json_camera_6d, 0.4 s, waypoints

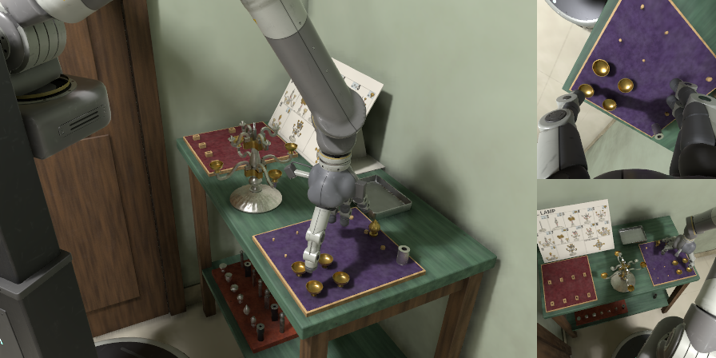R 127 122 1006, 1 86 52, 51 -45 73, 143, tips 0 -85 177, 30 81 181, 0 82 179, -30 124 157. Base. Camera 712, -1 -86 -51
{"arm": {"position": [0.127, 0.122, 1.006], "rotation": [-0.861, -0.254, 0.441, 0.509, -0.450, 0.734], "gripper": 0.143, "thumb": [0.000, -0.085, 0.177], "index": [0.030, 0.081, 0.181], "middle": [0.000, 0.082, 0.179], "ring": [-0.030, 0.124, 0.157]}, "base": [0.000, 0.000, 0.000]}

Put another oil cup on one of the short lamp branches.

{"arm": {"position": [0.128, 0.130, 1.010], "rotation": [-0.859, -0.258, 0.441, 0.511, -0.439, 0.739], "gripper": 0.114, "thumb": [0.000, -0.072, 0.176], "index": [0.030, 0.066, 0.178], "middle": [0.000, 0.064, 0.178], "ring": [-0.030, 0.125, 0.157]}, "base": [0.000, 0.000, 0.000]}
